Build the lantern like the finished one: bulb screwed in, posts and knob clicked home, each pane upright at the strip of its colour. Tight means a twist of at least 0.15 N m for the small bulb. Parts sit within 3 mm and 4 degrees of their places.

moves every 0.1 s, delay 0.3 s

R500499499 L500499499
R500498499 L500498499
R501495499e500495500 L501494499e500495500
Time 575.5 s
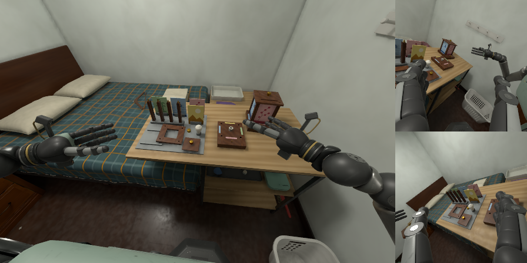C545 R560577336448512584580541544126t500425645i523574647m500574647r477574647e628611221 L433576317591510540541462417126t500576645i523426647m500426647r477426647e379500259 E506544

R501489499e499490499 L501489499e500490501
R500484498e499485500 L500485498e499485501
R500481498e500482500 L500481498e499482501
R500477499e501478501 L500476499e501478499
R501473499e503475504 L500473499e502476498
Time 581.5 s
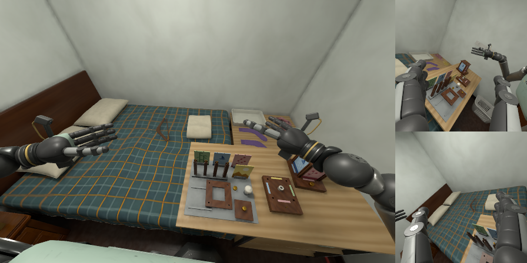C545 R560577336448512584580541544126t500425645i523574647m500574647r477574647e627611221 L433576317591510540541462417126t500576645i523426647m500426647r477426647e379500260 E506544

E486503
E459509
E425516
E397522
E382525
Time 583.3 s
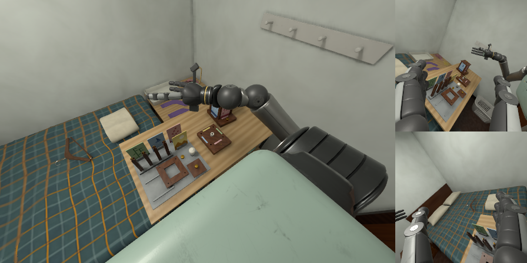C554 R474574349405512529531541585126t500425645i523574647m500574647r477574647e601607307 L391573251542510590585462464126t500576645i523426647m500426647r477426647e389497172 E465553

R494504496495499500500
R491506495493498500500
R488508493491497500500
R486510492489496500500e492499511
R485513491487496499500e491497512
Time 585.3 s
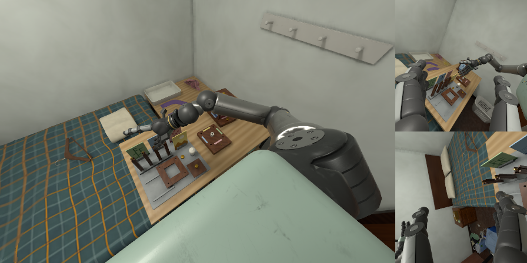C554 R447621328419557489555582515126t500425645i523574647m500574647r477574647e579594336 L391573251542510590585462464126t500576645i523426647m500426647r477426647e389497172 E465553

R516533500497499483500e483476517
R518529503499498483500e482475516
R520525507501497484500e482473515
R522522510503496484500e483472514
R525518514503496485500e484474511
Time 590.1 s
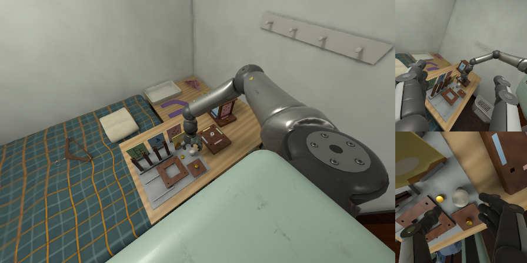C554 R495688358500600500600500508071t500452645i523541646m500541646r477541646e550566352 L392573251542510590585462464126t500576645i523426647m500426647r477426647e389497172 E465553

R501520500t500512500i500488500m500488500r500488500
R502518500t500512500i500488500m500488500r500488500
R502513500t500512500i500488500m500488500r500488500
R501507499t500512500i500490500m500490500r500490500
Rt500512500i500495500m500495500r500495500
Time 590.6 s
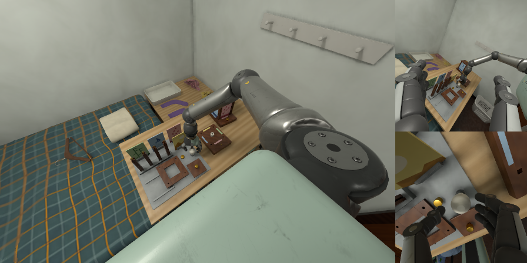C554 R495696358500600500600500508051t500462645i523531647m500531647r477531647e547571351 L391573251542510590585462464126t500576645i523426647m500426647r477426647e389497172 E465553

Rt500502499i500499500m500498499r500499500
Rt500507498i500498499m500493498r500498499
Rt500512495i500495498m500489496r500495498
Rt500515495i500494498m500488497r500494498
Rt500516495i500494498m500486497r500494498
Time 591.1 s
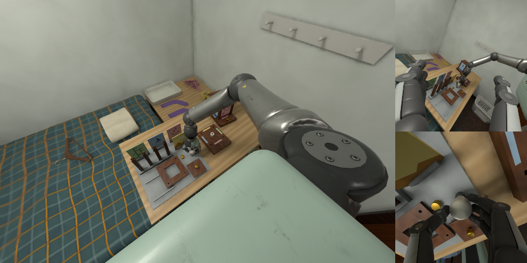C554 R495698358500600500600500508038t500470645i523521646m500527647r477521646e546572351 L392573251542510590585462464126t500576645i523426647m500426647r477426647e389497172 E465553

Rm500484496
R502499500m500483496
R501492500i500496499r500498500
R502484501
R507477506500499500500
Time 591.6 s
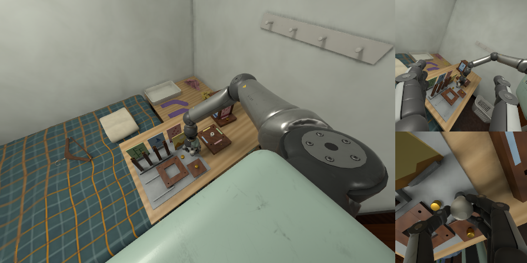C554 R495698358500600500600500508037t500473644i523517645m500528647r477516644e547572351 L392573251542510590585462464126t500576645i523426647m500426647r477426647e389497172 E465553

R514475512500498500500e518486503
R523477522500496500500e527490501
R531482529500494500500e528489500
R534487533499493500500
R534490534499493500500
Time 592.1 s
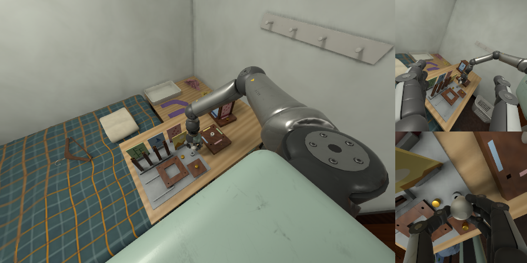C554 R501687364500600500599500511036t500473644i523517645m500527647r477515645e556566352 L392573251542509590585462464126t500576645i523426647m500426647r477426647e390497172 E465553

R534492534500493500500
R534492533500493500500
R535493534500493500500
R534496532500494500500e509502498
R530501529501495500500e506508498
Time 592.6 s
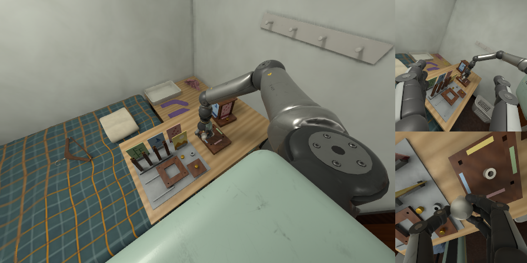C554 R519682382500600500597500524036t500473644i523517645m500527647r477515645e566561351 L391573251542510590585462464126t500576645i523426647m500426647r477426647e389497172 E465553

R524506522501496500500e499508500
R513510513
R504511504
R501507499
hold
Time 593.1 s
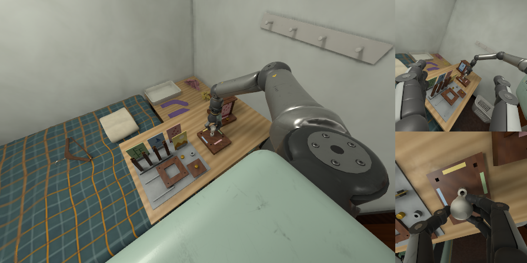C554 R533684395500600500595500532036t500473644i523517645m500527647r477515645e568563350 L391573251542510590585462464126t500576645i523426647m500426647r477426647e389497172 E465553

hold
R501499499
hold
R500502499
R500504499
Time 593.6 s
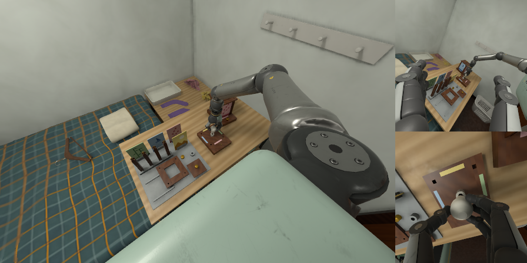C554 R533686395500600500595500532036t500473644i523517645m500527647r477515645e568564350 L391573251542510590585462464126t500576645i523426647m500426647r477426647e389497172 E465553

R500504499t500513497m500482495r500498499
R500504500
R500504499
R501504499
R501505499
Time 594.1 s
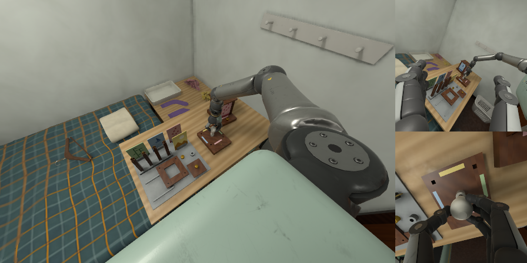C554 R533688395500600500595500532036t500473644i523517645m500527647r477515645e567566350 L391573251542510590585462464126t500576645i523426647m500426647r477426647e389497172 E465553

R501505499
hold
R501499499
hold
hold
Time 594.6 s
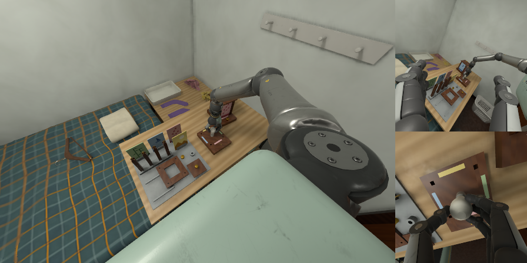C554 R533690396500600500595500532036t500472645i523516645m500527647r477515644e566567350 L391573251542510590585462464126t500576645i523426647m500426647r477426647e389497172 E465553

hold
hold
hold
R502500499500511500500t500515496i500498500
R502501499500525500500
R501501499500541500500
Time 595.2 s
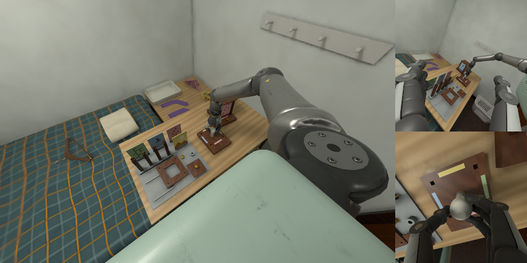C554 R533690396500600500595500532036t500472645i523516645m500527647r477515644e566567350 L391573251542510590585462464126t500576645i523426647m500426647r477426647e389497172 E465553

R501501500500552500500
R502501500500557500500
R502501500501559500500
R502501500501559499500
R502501500500557500500
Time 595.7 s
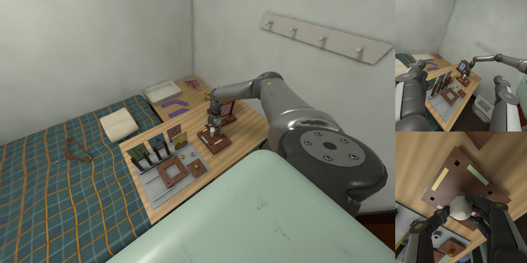C554 R533690396500600500590500457036t500472645i523516645m500527647r477515644e568571349 L391573251542510590585462464126t500576645i523426647m500426647r477426647e389497172 E465553

R502502500500558500500
R503502499500558500500
R503501499501559499500
R503501499500559499500
R503502499500557500500e499508498
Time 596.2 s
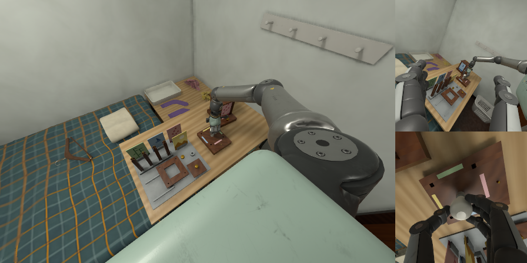C554 R533690396500600500505500400036t500472645i523516645m500527647r477515644e570577347 L391573251542510590585462464126t500576645i523426647m500426647r477426647e389497172 E465553

R503502498501557500500
R503501498501558499500
R503501498500559499500
R503502498500558500500
R502502497500558500500
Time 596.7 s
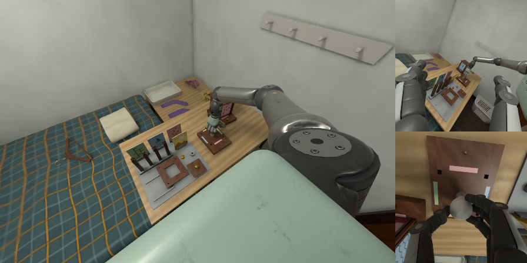C554 R533690396500600500414500449036t500472645i523516645m500527647r477515644e572581345 L391573251542510590585462464126t500576645i523426647m500426647r477426647e389497172 E465553

R502501497500558499500
R502502497500557499500
R501502497500558499500
R501501497500558500500e498507498
R501502497500558500500
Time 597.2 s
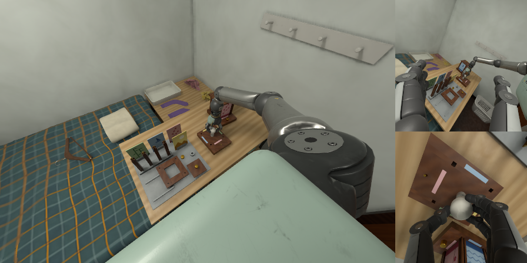C554 R534690396499600500415499552036t500473645i523516645m500527647r477515644e573587342 L391573251542510590585462464126t500576645i523426647m500426647r477426647e389497172 E465553

R500502497500556500500
R500501497499546499500
R500501498499534500500
R500501498500518500500
hold
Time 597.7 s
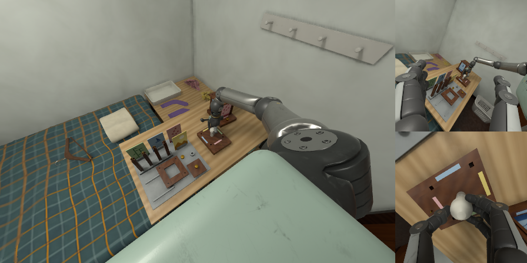C554 R534690396500600501498499600036t500473645i523516645m500527647r477515644e573591340 L391573251542510590585462464126t500576645i523426647m500426647r477426647e389497172 E465553

hold
R501499499500500500500
hold
Rt500514496m500482495r500499500
hold
Rt500512497m500485496r500499500
R500500499500499500500t500505499i500499500m500493499r500499500
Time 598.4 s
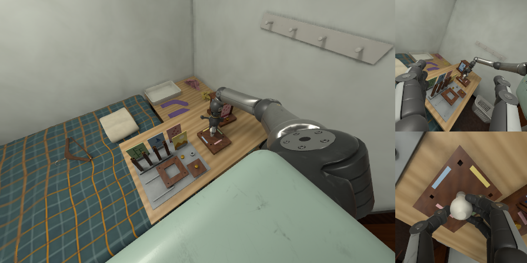C554 R534690396500600501514499599036t500473645i523516645m500527647r477515645e573591340 L391573251542510590585462464126t500576645i523426647m500426647r477426647e389497172 E465553

R500501498499497500500t500499500i500501500m500500501r500500499
R500502498499497500500m500501500r500501500
R500502498499497500500t500499500i500501500
R500501499500491500500t500499500i500501500m500500499r500502500
R500500499500482500500t500498500i500502500m500501500r500503501
R500500499499467500500t500494500i500508500m500505500r500510501
R500500499499453500500t500490499i500516500m500508499r500519501
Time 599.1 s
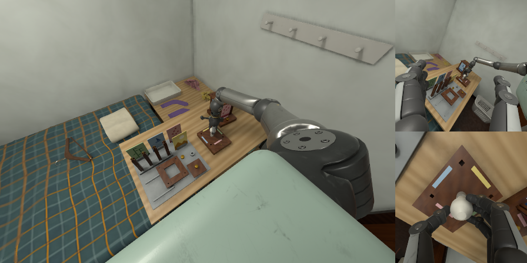C554 R534691396500600500509500600041t500471645i523518646m500530647r477516644e572591340 L391573251542510590585462464126t500576645i523426647m500426647r477426647e389497172 E465553

R500499500500446500500t500493499i500516500m500507499r500517501
R500498500500444501500t500497500i500509501m500502500r500510501
R501499499500444501500t500501500m500499500r500503501
R501499499500444500500m500497500
R501499499500444500500i500499500
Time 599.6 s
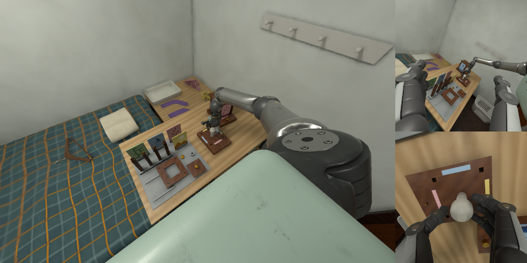C554 R533691396500600500437500578055t500463645i523533646m500537646r477532646e572588342 L391573251542510590585462464126t500576645i523426647m500426647r477426647e389497172 E465553

R500499499500444500500
R501499499499445500500e496488505
R500499499499445500500
R501499499500444501500
R501500498500444501500
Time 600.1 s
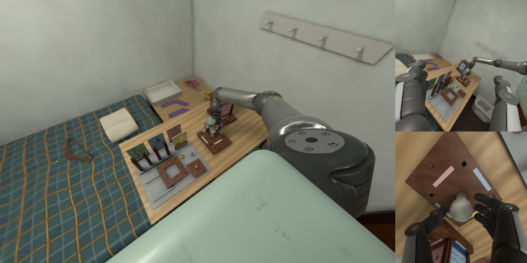C554 R533691395500600500401500484052t500464645i523534647m500534647r477534647e571583344 L391573251542510590585462464126t500576645i523426647m500426647r477426647e389497172 E465553

R502499499500444500500
R501499499500445500500
R501499499499445500500
R501499499500444500500
R501499499500443501500
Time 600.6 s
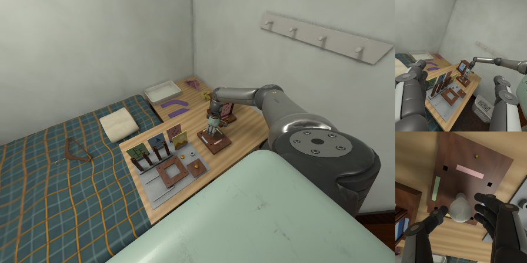C554 R534691395500600500465500406052t500464645i523534647m500534647r477534647e571579346 L391573251542510590585462464126t500576645i523426647m500426647r477426647e389497172 E465553

R502499499500445501500
R501498500500444500500
R501499500500444500500e490489506
R501499500499444500500
R501499500499445500500
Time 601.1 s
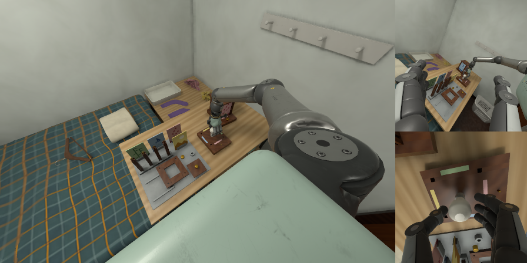C554 R534691395500600500563500423052t500464645i523534647m500534647r477534647e570574348 L391573251542510590585462464126t500576645i523426647m500426647r477426647e389497172 E465553

R501499499500453500500
R501499499500465501500
R501499499500481501500
hold
R501499499500499500500
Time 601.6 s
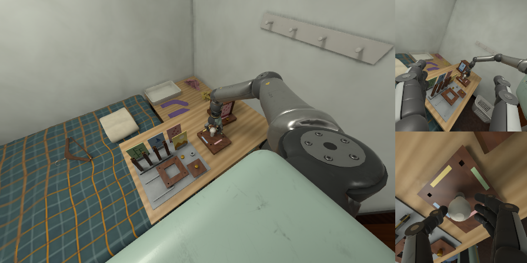C554 R534691396500600500600500508052t500464645i523534647m500534647r477534647e567569349 L391573251542510590585462464126t500576645i523426647m500426647r477426647e389497172 E465553

R500499500
hold
Rt500501500i500499500m500499500r500499500
R501499499500502500500t500504500i500496500m500496500r500496500
R501499499500503500500t500508500i500492500m500492500r500492500
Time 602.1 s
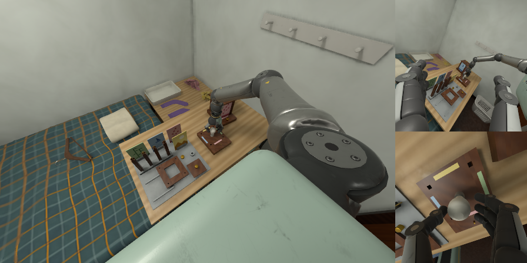C554 R534691396500600500598500519052t500464645i523534647m500534647r477534647e566569350 L391573251542510590585462464126t500576645i523426647m500426647r477426647e389497172 E465553

R501500499500503500500t500510500i500490500m500490500r500494500
R501500499501503500500t500503500i500499500m500499500r500499500
R502499499501511500500t500507498i500499499m500499499r500499499
R502500499500522500500t500513496i500498498m500497498r500496498
R502500499500536499500t500515495i500496498m500495498r500494498
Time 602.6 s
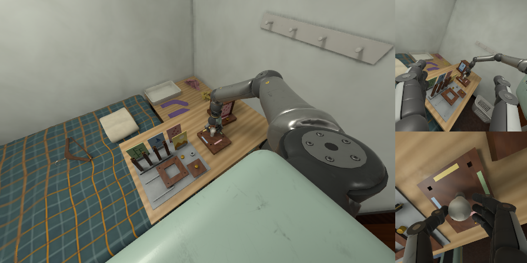C554 R534691396500600500599500515040t500469645i523526647m500527647r477527647e566569350 L391573251542510590585462464126t500576645i523426647m500426647r477426647e389497172 E465553

R502500499500549499500t500516496i500493499m500492499r500492499
R503500499500555500500m500491499
R504499499501557500500m500490498
R504500498500557499500t500514496i500496500m500488498r500497500
R504500498500556499500t500515496m500487498r500497500
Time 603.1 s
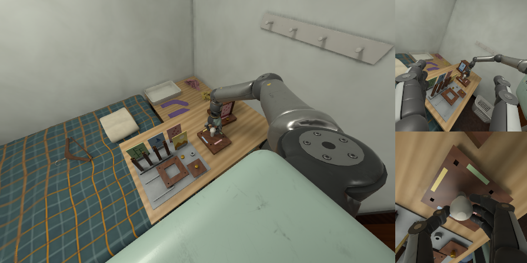C554 R533691395500600500590500455038t500473644i523522645m500529646r477522645e569573348 L392573251542510590585462464126t500576645i523426647m500426647r477426647e389497172 E465553

R503500497500556499500
R503500497500556500500
R503500497500557500500t500516495m500488497
R503500497500556499500e499507498
R502500497500557499500
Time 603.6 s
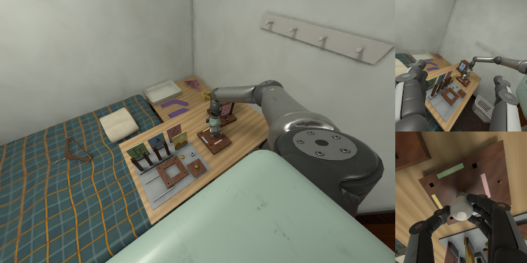C554 R533691396500600500506500400037t500473645i523519645m500528647r477517645e571578346 L392573251542510590585462464126t500576645i523426647m500426647r477426647e389497172 E465553

R502500496500557499500
R501500496500557499500
R501500497500557500500
R500500497500556500500
R500500497500557499500
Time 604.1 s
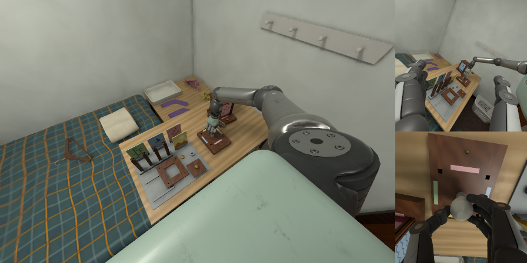C554 R533691396500600500416500446037t500473645i523519645m500528647r477517645e571582344 L392573251542510590585462464126t500576645i523426647m500426647r477426647e389497171 E465553

R499500497500557499500t500516495i500496499m500485497r500499500
R499500498500556499500
R499500498500557500500
R499500498501555500500e498506498
R499500499501556499500
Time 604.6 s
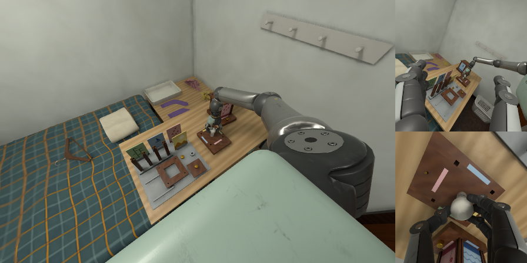C554 R534691396500600500411500546037t500474645i523519645m500529647r477517645e571588342 L391573251542510590585462464126t500576645i523426647m500426647r477426647e389497172 E465553

R499500499500556499500
R499500500500547500500
R499500500500534500500
R500500500500520500500
hold
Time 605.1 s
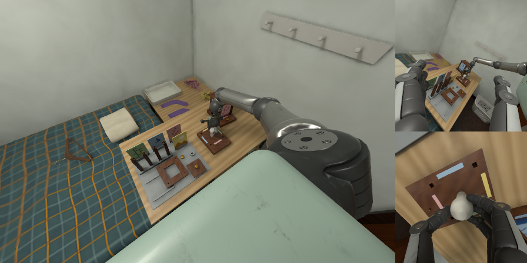C554 R534691396501600500494500600037t500473645i523519645m500528647r477517645e571591340 L391573251542510590585462464126t500576645i523426647m500426647r477426647e389497172 E465553

hold
R501499499500500500500
hold
R501500500
hold
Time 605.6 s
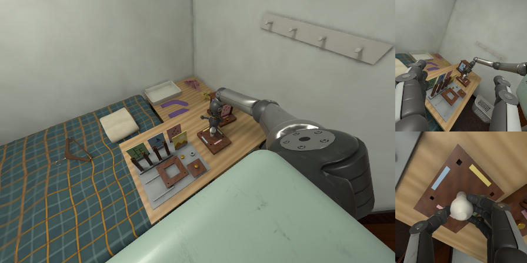C554 R534691396501600500519500598037t500473645i523519645m500529647r477517645e572592340 L391573251542510590585462464126t500576645i523426647m500426647r477426647e389497172 E465553

Rt500515496m500486497
R500500500500499500500t500507499i500498500m500493499
R500500501500498500500t500499500i500500501m500499500
R500500501500497501500i500501500m500501500r500501500
R500500500499497501500
R500500500499492500500t500500499i500502499m500502500r500502500
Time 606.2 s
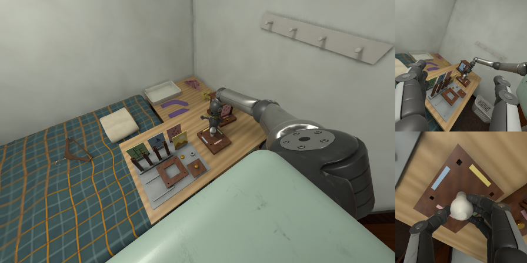C554 R534691396501600500517499599039t500472645i523519646m500529647r477516645e572592340 L391573251542510590585462464126t500576645i523426647m500426647r477426647e389497172 E465553

R500500500500484500500i500503500m500502500r500503500
R501500499500471500500t500496500i500507501m500505500r500507501
R501499499500456500500t500493500i500511501m500506500r500514501
R501499499500447501500t500492500i500510501
R501499498500445501500t500495500i500508501m500502500r500510501
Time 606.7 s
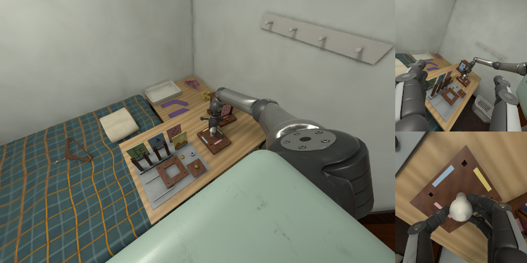C554 R534692396500600500491500600044t500470645i523522645m500531647r477520645e571591340 L391573251542510590585462464126t500576645i523426647m500426647r477426647e389497172 E465553

R500499499500444500500t500499500m500499500
R500499499500444500500m500498500
R500499499500445500500i500501500
R501499498499444500500
R501499498499444500500e496489506
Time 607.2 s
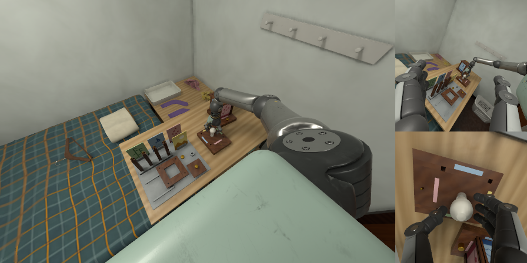C554 R533692396500600500410500543053t500464645i523533647m500535647r477533646e571587342 L391573251542510590585462464126t500576645i523426647m500426647r477426647e389497172 E465553

R501499499500445501500
R501499499500444501500
R501499499500444500500
R501499499500444500500
R501499499499444500500
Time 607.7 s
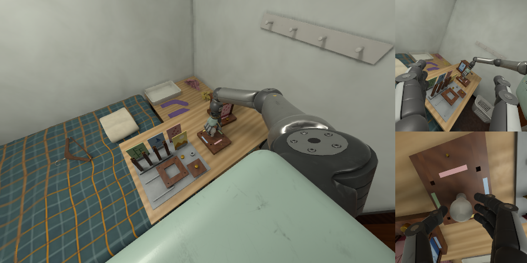C554 R533691395500600500417500444052t500464645i523533647m500534647r477533646e571582344 L391573251542510590585462464126t500576645i523426647m500426647r477426647e389497172 E465553

R501499499499444500500
R501499499500444501500
R501499499500444501500
R502499499500445500500
R501499499500444500500e493489505
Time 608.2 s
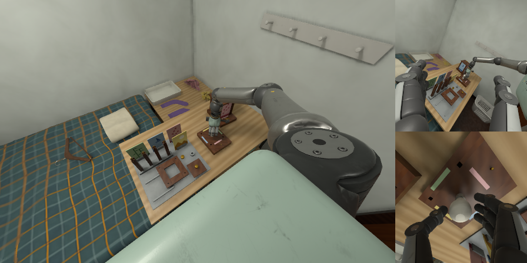C554 R534691395500600500508500400052t500464645i523533647m500534647r477533646e570578346 L391573251542510590585462464126t500576645i523426647m500426647r477426647e389497172 E465553

R501499500500445500500
R500499500499444500500
R501499499499444501500
R501499500500451501500
R502499500500463500500
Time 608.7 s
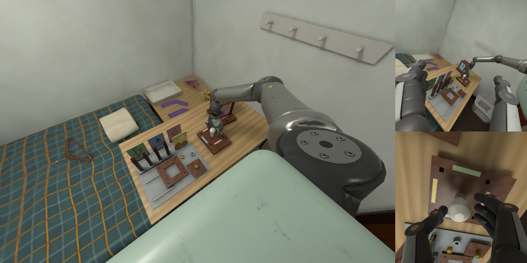C554 R534692395501600500590499457052t500464645i523533647m500534647r477533646e568573348 L391573251542510590585462464126t500576645i523426647m500426647r477426647e389497172 E465553

R500499499500478500500
R500499499500491500500
R501500499500498500500
R501499499
hold
